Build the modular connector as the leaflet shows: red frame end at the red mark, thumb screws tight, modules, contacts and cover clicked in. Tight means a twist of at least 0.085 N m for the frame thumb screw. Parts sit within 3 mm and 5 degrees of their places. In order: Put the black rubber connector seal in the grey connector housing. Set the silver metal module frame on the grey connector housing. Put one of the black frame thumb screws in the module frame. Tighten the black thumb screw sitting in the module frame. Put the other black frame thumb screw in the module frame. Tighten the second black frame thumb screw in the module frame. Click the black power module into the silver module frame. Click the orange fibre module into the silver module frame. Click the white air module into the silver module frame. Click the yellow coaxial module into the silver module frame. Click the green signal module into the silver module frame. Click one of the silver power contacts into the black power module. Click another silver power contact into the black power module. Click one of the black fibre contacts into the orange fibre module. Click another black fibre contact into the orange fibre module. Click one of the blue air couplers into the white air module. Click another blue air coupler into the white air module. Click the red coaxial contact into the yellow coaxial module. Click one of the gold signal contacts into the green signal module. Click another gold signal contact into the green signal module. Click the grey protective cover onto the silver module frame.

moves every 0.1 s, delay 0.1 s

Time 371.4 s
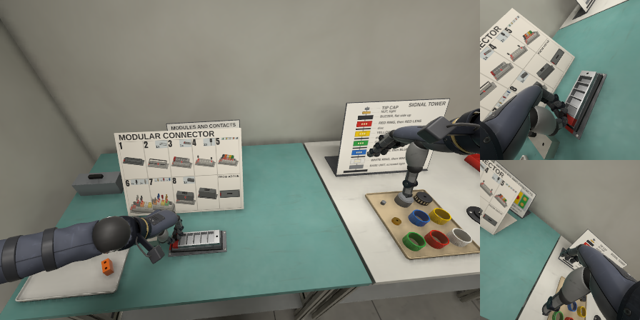C543 R582583328500600500489500599096t515488623i521606624m504606625r487607622l472604602e627515238 L450652323503600502452504412004t515463624i525445626m506444624r490457556l478458551e371578261 E494543

L500501502498516503500
L500501501498522503500e501479513
L500501501499525501500
L499501501499526500500e505475517
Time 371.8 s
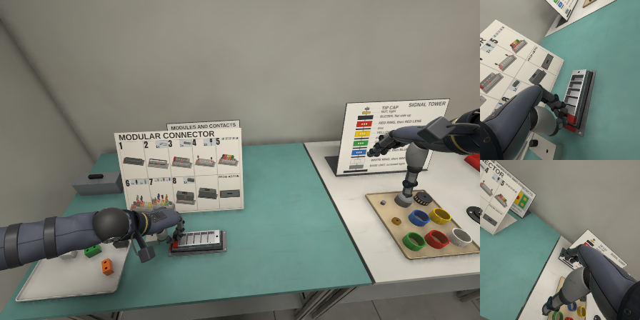C543 R582583328500600500489500599096t515488623i521606624m504606625r487607622l472604602e627515238 L450652323500600500428500430004t516464624i525445626m506444624r490457556l478458551e372571266 E494543

L499501500500526500500m500505498
L499501501500525500500
L499501501500525500500
L499501501500525500500e503514502
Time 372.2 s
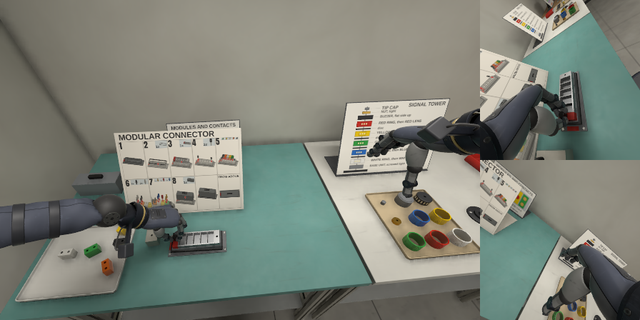C543 R582583328500600500489500599096t515488623i521606624m504606625r487607622l472604602e627515238 L450652323500600500408500461004t516464624i525445626m506444624r490457556l478458551e374565271 E494543

L499501501500527500500e504525500
L499501501500536500500
L499501501500545500500
L500501501500550500500
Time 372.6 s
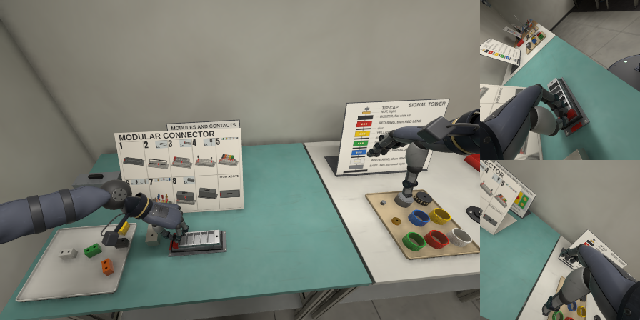C543 R582583328500600500489500599096t515488623i521606624m504606625r487607622l472604602e627515238 L450652324500600500401500512004t516463624i525444626m506444624r490457556l478458551e379574275 E494543

L500501501500551500500
L500501501499552500500t500486495i497510496
L500501500499552501500e535500533
L500501500500551501500
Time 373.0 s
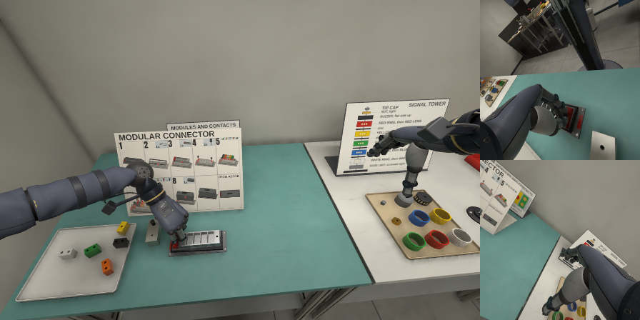C543 R582583328500600500489500599096t515488623i521606624m504606625r487607622l472604602e627515238 L450652324501600500437500577004t515463624i525445626m506444624r490457556l478458551e392576289 E494543

L500501500500551501500
L500501500500551501500e533492524
L500501500500550501500
L500501500500545501500e524492515
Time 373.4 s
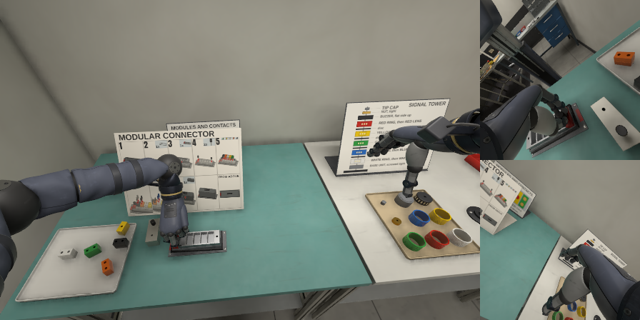C543 R582583328500600500489500599096t515488623i521606624m504606625r487607622l472604602e627515238 L450652324501600500506500600004t515463624i524445626m506443624r490457556l478458551e405574298 E494543

L500501500500537501500
L499501500500522501500
hold
L499501500500501500500
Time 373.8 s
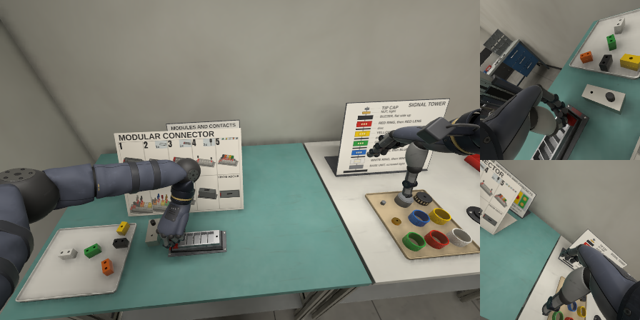C543 R582583328500600500489500599096t515488623i521606624m504606625r487607622l472604602e627515238 L450652324500600500540500592004t515463624i524445625m506443625r490457556l478458551e409572301 E494543

hold
Lt501489497i498507498m500504498
L499501500500499500500t500496499i499502499m500502499
L499501501500497500500t500501500i500499500m500499500
L499501501500494500500t500502500i500498500m500498500
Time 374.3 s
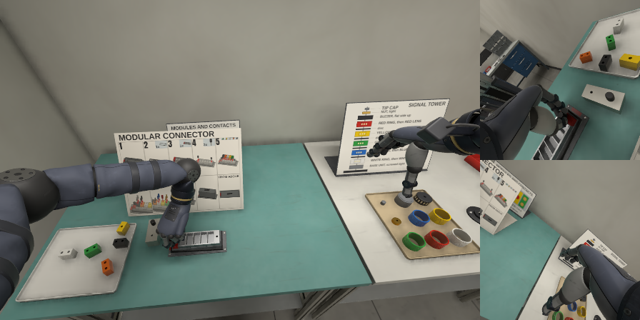C543 R582583328500600500489500599096t515488623i521606624m504606625r487607622l472604602e627515238 L450652324500600500539500592006t514464624i524444626m506443625r490457556l478458551e409573301 E494543

L499501500500489500500t500503500i500497500m500497500
L499500500500473500500t500504500i500496500m500496500e490502495
L500500500500457500500t500504500i500493500m500494501r500502504l501502502
L500500500500449500500m500496501l500501503
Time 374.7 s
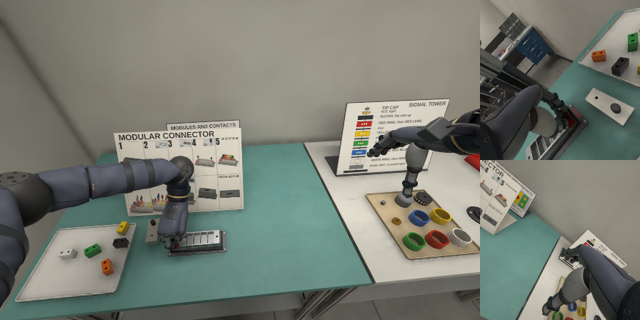C543 R582583328500600500489500599096t515488623i521606624m504606625r487607622l472604602e627515238 L450652324500600500511500599014t514468624i524440626m506439625r490457556l478458551e407573300 E494543

L499500499500447500500t501502500i499497500m500499500r500502507l501502506e468505478
L499499499500447500500l500500504
L499499500500447499500r500500504l500500502e463499470
L500500499501447499500r500500502l500500502
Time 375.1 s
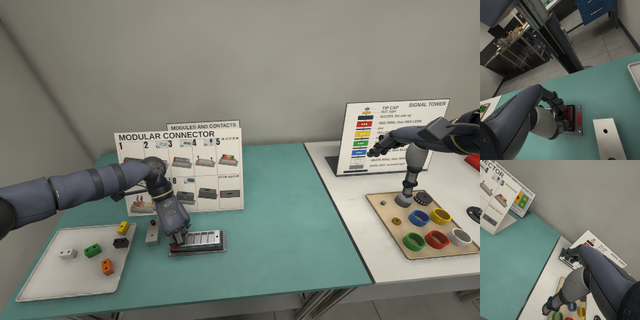C543 R582583328500600500489500599096t515488623i521606624m504606625r487607622l472604602e627515238 L450653324499600500430500572019t515470624i524436626m506436625r490460564l478460557e391575288 E494543

L500500499501447500500r500500502e465495466
L500499499500447499500
L500499499500449499500l500500501
L501499499501457499500e481485478
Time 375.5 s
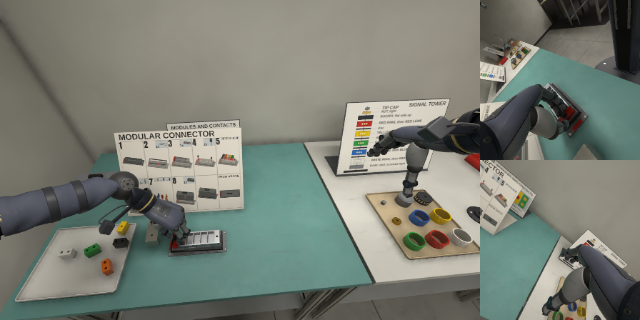C543 R582582328500600500489500599096t515488623i521606624m504606625r487607622l472604602e627515238 L449652324499600499400499503019t515470624i524436626m506436625r490460566l478460559e378573274 E494543

L501499499501465500500
L501499500501470500500l501501501
L501500499500472499500
L501500499500472499500e494503489
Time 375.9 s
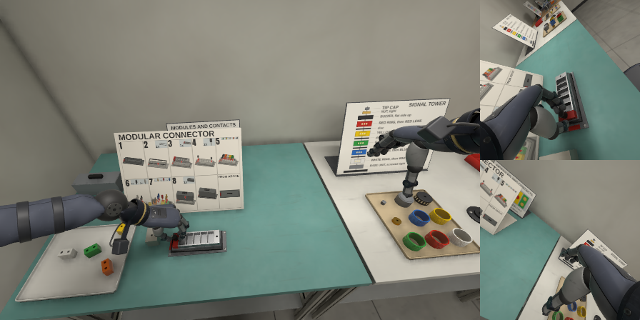C543 R582583328500600500489500599096t515488623i521606624m504606625r487607622l472604602e627515237 L450652324500600500410499456019t515470624i524436626m506436625r490460566l479461560e374567270 E494543

L501500498500473500500e494517484
L500500499500473500500e495526481
L499500500500470500500
L499500501500465500500
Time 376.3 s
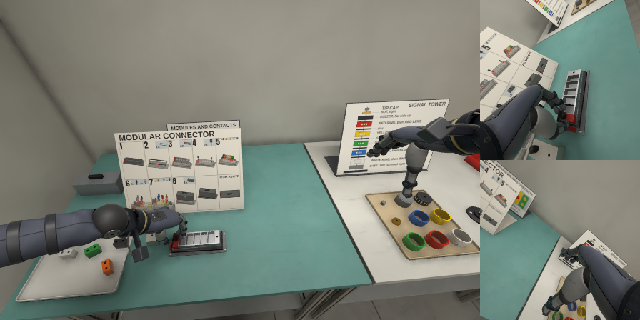C543 R582583328500600500489500599096t515488623i521606624m504606625r487607622l472604602e627515238 L450653323500600499435499424019t515470624i524436626m506436625r490460566l479461560e372576263 E494543

L500500501501461501500
L501500501501456501500
L501499501501451500500
L501500501500448500500
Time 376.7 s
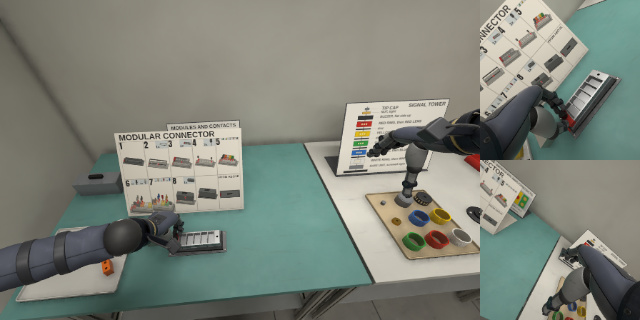C543 R582583328500600500489500599096t515488623i521606624m504606625r487607622l472604602e627515238 L450652323501600500494500400019t515470624i524436626m506436625r490460566l479461560e376588263 E494543

L501500500500447501500e534534526
L501500500500447501500
L501500500499447501500
L502501499499454501500e540525521
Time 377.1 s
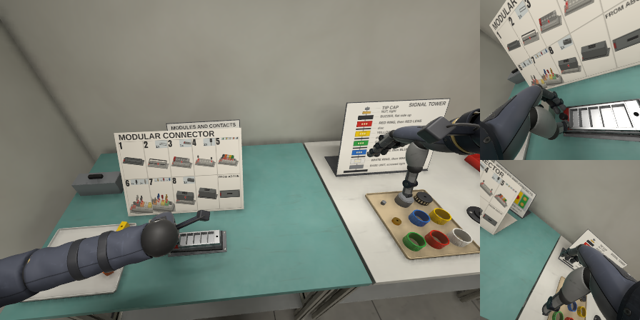C543 R582583328500600500489500599096t515488623i521606624m504606625r487607622l472604602e627515237 L450652324501600501566500425019t515470624i524436626m506436625r490460566l479461560e391602272 E494543

L503501499499463501500e527497530
L501500500499476501500e514480530
L499499501499488501500e506482520
L499500500499495501500
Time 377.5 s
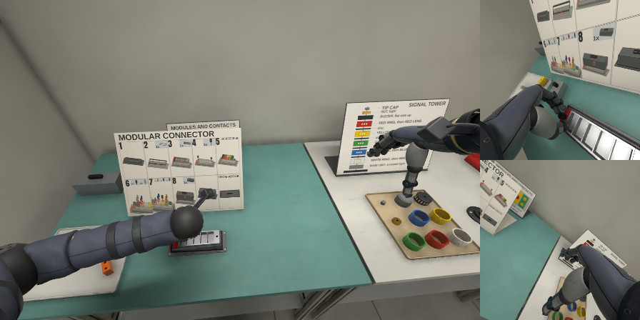C543 R582583328500600500489500599096t515488623i521606624m504606625r487607622l472604602e627515237 L450652323501600501590500456019t515470624i524436626m506436625r490460566l479461560e398599282 E494543

hold
hold
hold
L500500500499502500500t500497500i500503500m500502500
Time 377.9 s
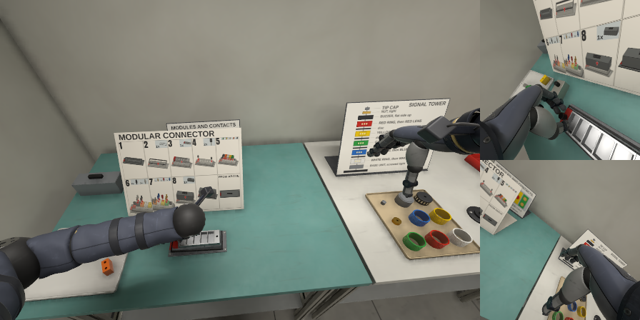C543 R582582328500600500489500599096t515488623i521606624m504606625r487607622l472604602e627515238 L450652324500600500590500457019t515470624i524436626m506436625r490460566l479461560e399599283 E494543

L501501500499503500500t500495500i500506500m500504500
L500501500500505500500t500495500i500506500m500504500
L500500500500511500500t500496500m500504500
L499499500500526500500t500496499i500503499m500501500l500500499e480484494
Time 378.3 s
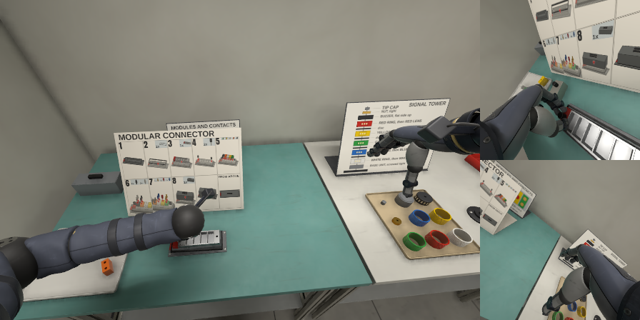C543 R582582328500600500489500599096t515488623i521606624m504606625r487607622l472604602e627515237 L450652323500600499586500449010t515466625i524442626m506441625r490460566l479461560e397598283 E494543

L499500500500542499500t501486495i499506497m500505497r500500498l500500498
L499500499500549499500t501484494i499506497m500505497r500500497l501500497e463471481
L498499499501551500500t501482493i499506498m500506497
L498499500501551500500t500478490i498509496m500508496r500500497l501500497
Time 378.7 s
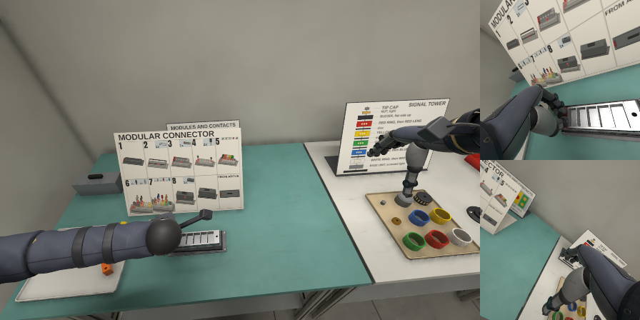C543 R582583328500600500489500599096t515488623i521606624m504606625r487607622l472604602e627515238 L450653323500600499535500406005t517463624i524445624m506442624r490460563l479461557e384587276 E494543

L498499500500551499500t500476489i498511495m499510495r500500497e469470473
L498499501500551499500l500500498
L498499501500550499500t499477490i498511496r500500497l500500498
L498499501500545499500i497509497l500500498e491470496
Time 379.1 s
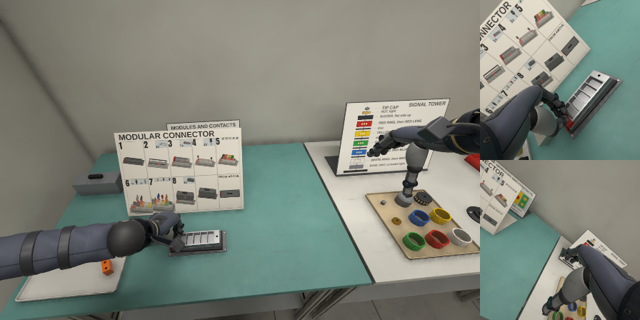C543 R582583328500600500489500599096t515488623i521606624m504606625r487607622l472604602e627515238 L450653323499600499462499408002t518461623i524447624m505443624r491460560l479461554e374575267 E494543

L498499502501539499500t498479491i497508497m501510496r499499497l500499498
L499499502501534499500t498481492
L499499502500528499500t497483493i498507497m501508497l500499499e509464521
L499499502500522500500t497485494i498506498m500507497r500499499l500499499
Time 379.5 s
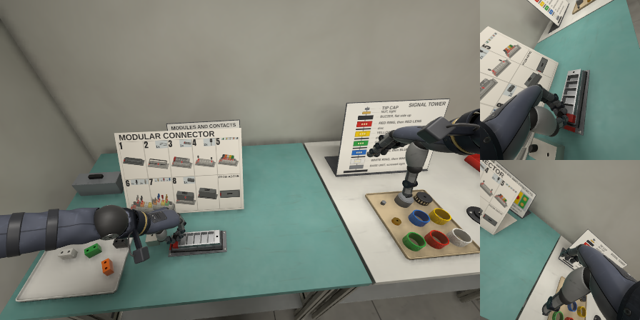C543 R582583328500600500489500599096t515488623i521606624m504606625r487607622l472604602e627515238 L450653323500600500421500438003t518462623i523446624m505442624r490459557l479460552e375562272 E494543

L499499503500518500500t496486495i499505498e509483515
L499499503500518500500t496488495m500506497r500499499l500499499
L499499503500519500500t496489496i499505498r500499499l500499499e498517496
Re501503500 L500500503500525500500r500498499e497530493
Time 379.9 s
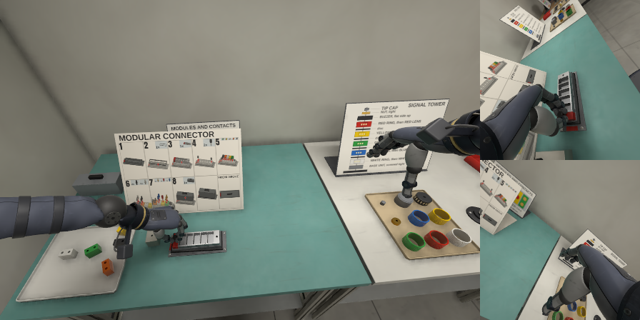C543 R582583328500600500489500599096t515488623i521606624m504606625r487607622l472604602e627515238 L450653323499600500407499462003t517462623i524446624m505442624r490458556l478459551e376561275 E494543

L500499503500533500500e501536496
L500499503500539499500t496487495m501507497
L500499503500544499500t496486495i498506498m501508497
L501499503500549499500
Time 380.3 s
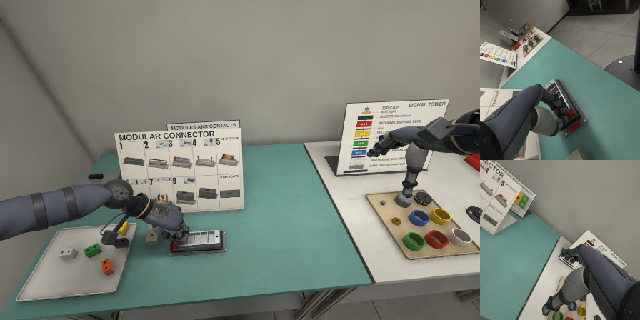C543 R582583328500600500489500599096t515488623i521606624m504606625r487607622l472604602e627515238 L450653323500600500401500517003t516462623i524446624m506441625r490457556l478458551e380572277 E494543

L501499503500551500500m500508497e531505534
L502500503500551500500t497488495i499505498m500507497
L502500502500551500500t497490496i499504498e536499533
L502499502500551500500t497491497m500506498
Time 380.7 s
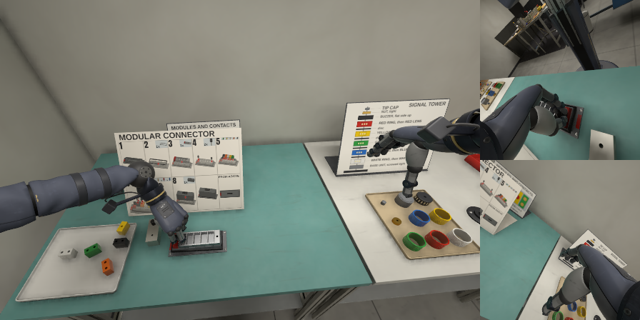C543 R582582328500600500489500599096t515488623i521606624m504606625r487607622l472604602e627515238 L450653324500600500439500579003t516462624i524447624m506441625r490457556l478458551e393573290 E494543

L502499501500552501500t497491497i499502499
L503499501500550501500t497490497i499503499m499508497e534495523
L503499500499544500500e529490519
L502499500499536500500
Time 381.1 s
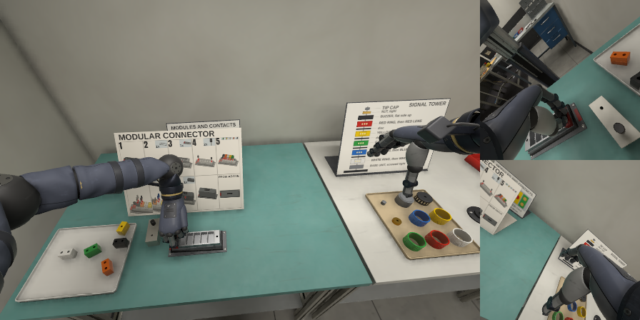C543 R582582328500600500489500599096t515488623i521606624m504606625r487607622l472604602e627515237 L450652324501600500506500600004t515462624i524446624m506441625r490457556l478458551e405571299 E494543

L502499500500521501500t497491497m500506497
Lt497493497i499502499
L502500499500501500500t497494498m501505498
Lt497495498i499501500
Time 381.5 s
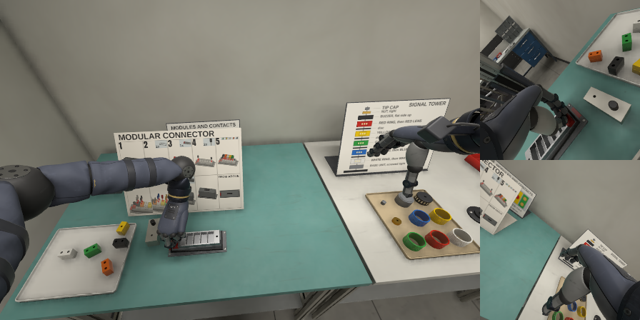C543 R582582328500600500489500599096t515488623i521606624m504606625r487607622l472604602e627515238 L450652324500600500524500597004t515463624i524446624m506441625r490457556l478458551e408570301 E494543

Lt498496499m500503499
L501499499500499500500t499499500i500501500m499501500
L501500499500497500500t500501500i500499500m499499500
L502500500499494500500t500502500i500498500m500498500
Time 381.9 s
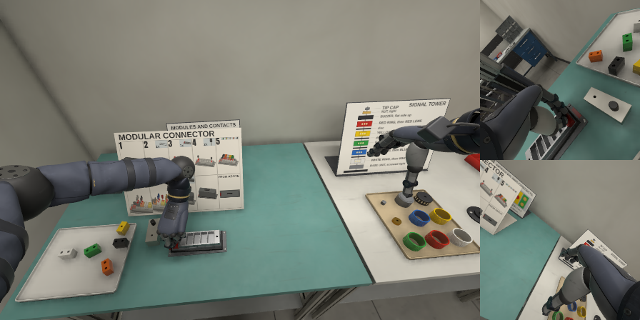C543 R582583328500600500489500599096t515488623i521606624m504606625r487607622l472604602e627515237 L450652324500600500522500598006t515464624i524446625m505440625r490457556l478458551e408570301 E494543

L502500499499488500500t500503500i500496500m500496500
L501500499500472500500t500504500i500496500m500496500e487502493
L500500499500457500500m500498500
L499499500500451500500i500498499m500500499e470503481
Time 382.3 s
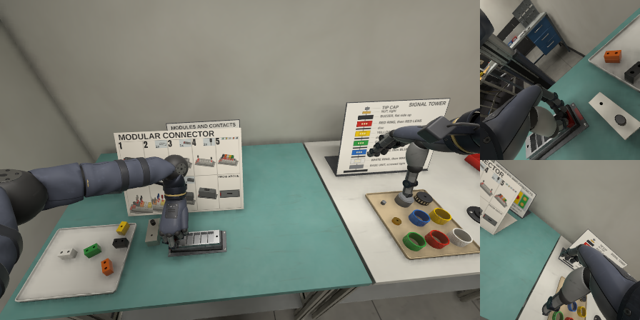C543 R582583328500600500489500599096t515488623i521606624m504606625r487607622l472604602e627515237 L450652324500600500483500599015t515468624i524440625m506436625r490457556l478458551e402572297 E494543

L498500500500450500500i500500499m500501500
L499500500501449500500e465500473
L499500499501449500500
L500499499500449499500e465496467
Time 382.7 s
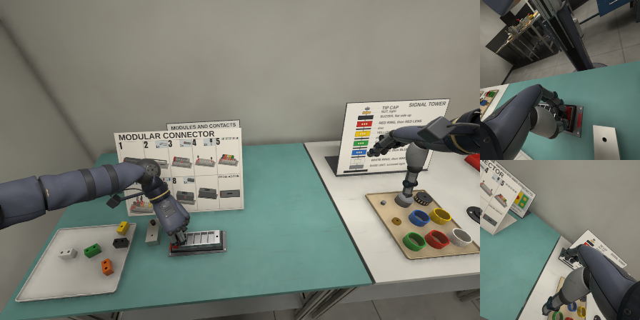C543 R582583328500600500489500599096t515488623i521606624m504606625r487607622l472604602e627515238 L450653324499600500420499561015t515468624i524440624m506437625r490457556l478458551e388573286 E494543

L499500499500449499500
L499500499501449500500i500499501r500501501l500501501e472490469
L499500499501452500500t500501500i500498501r500501502
L500499500501462499500l500500501e487481486
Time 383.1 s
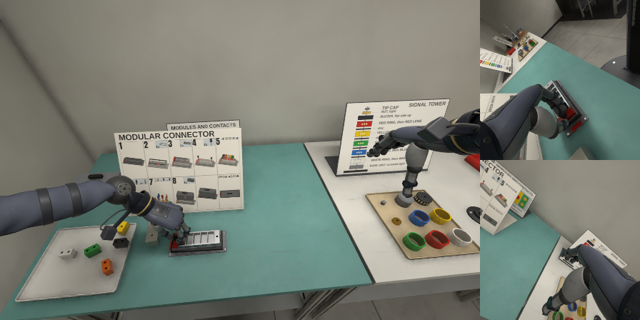C543 R582583328500600500489500599096t515488623i521606624m504606625r487607622l472604602e627515238 L450653324499600499400499491016t515469624i524439625m506437625r490458557l478459551e377568274 E494543

L501500499501472499500r500500503l500500501
L501500500500477500500i500499500m501499500r500500503l500500501
L500500499500477500500t500501500r500500504l501502505e498493497
L500500499500477500500i500499500r499500503l501501503e494505490
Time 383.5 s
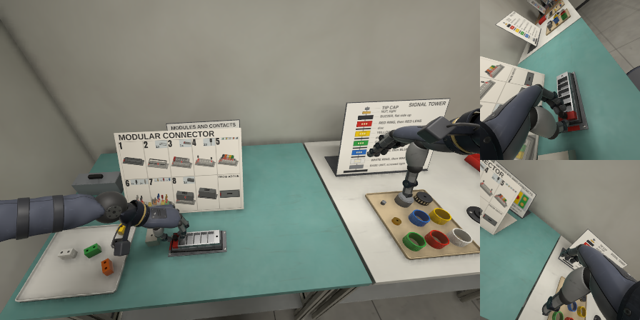C543 R582583328500600500489500599096t515488623i521606624m504606625r487607622l472604602e627515237 L450652323500600500411500454018t515469624i524438625m506436625r490458560l478460554e375562272 E494543

L501500498500476500500i500499500r500503504e492522483
L500500499500475500500r500502504l500500502e492530479
L499500501500475500500e495532480
L500500501500470500500e499534483
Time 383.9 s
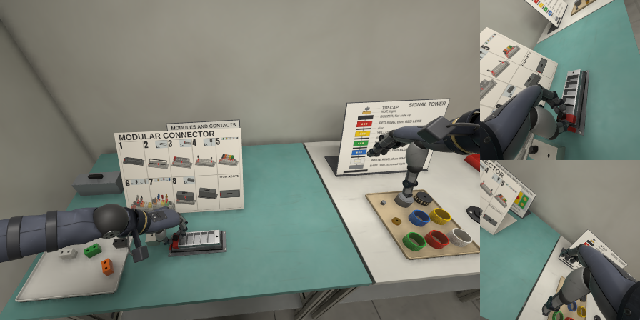C543 R582583328500600500489500599096t515488623i521606624m504606625r487607622l472604602e627515238 L450653323500600499433499426019t515470624i524437625m506436625r490460565l478461557e372573265 E494543

L500500500500462501500l500500502
L500500501501456501500
L501499501501452500500
L501500500501450500500l501500501
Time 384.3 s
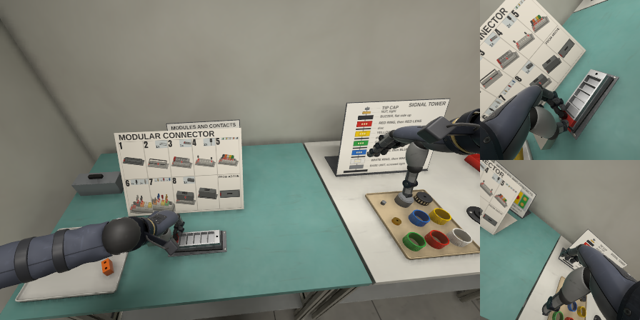C543 R582583328500600500489500599096t515488623i521606624m504606625r487607622l472604602e627515238 L450652323501600499489499401019t515470624i524437625m507436625r490460566l478461559e376587263 E494543

L501500500500449501500e531532524
L502501500500449501500e536526530
L502500501500449501500
L501500500499452501500e540525524
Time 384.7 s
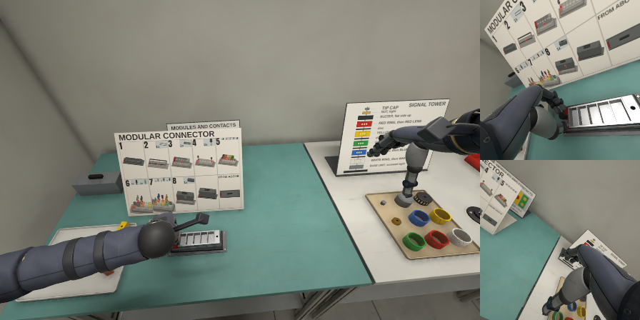C543 R582583328500600500489500599096t515488623i521606624m504606625r487607622l472604602e627515238 L450652324501600501561500420019t515470624i524437625m507436625r490460566l479461559e389599273 E494543

L502501499498458501500e534513524
L502501500499468501500e522490529
L501500500499483501500e510484522
L499499500499495501500
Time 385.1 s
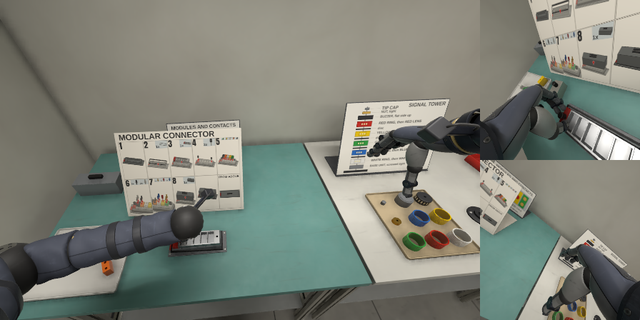C543 R582583328500600500489500599096t515488623i521606624m504606625r487607622l472604602e627515237 L450652323501600501590500456019t515470624i524437625m507436625r490460566l479461559e399599283 E494543

hold
hold
L500500500500501500500t500495500i500504500m500505500
L500500500500503500500
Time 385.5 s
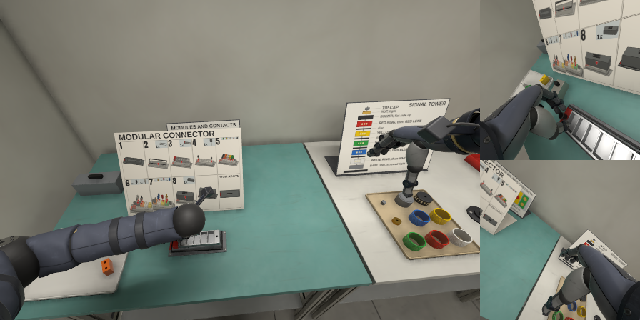C543 R582582328500600500489500599096t515488623i521606624m504606625r487607622l472604602e627515238 L450652323500600500590500456017t515469624i524438625m507437625r490460566l479461559e399598283 E494543

L500500500500506500500i500504500m500505500
L500500500500511500500t500497499i499501500m500502499
L499500500500526500500t502485495i499506498m499506497r500500498l500500498
L499500500500541500500t503475489i498511495m499511494r500500497e470476488
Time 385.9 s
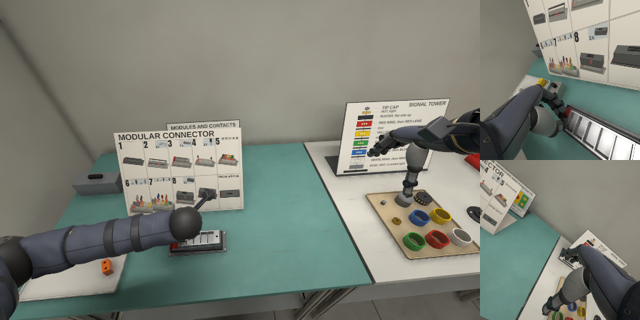C543 R582583328500600500489500599096t515488623i521606624m504606625r487607622l472604602e627515237 L450652323500600500579500438008t516465624i523442625m506442624r490460565l479461559e395596282 E494543

L498500500500549500500t502477490i498509496m499510495r500500497l501500497
L498499500500551500500t501475488i498509496m500511494r500500497
L498499501500551500500t501471485i498511495m500512493r500500497l501499498e465470474
L498499501500551499500t501470485i498513495m499514493r500500497l500500498
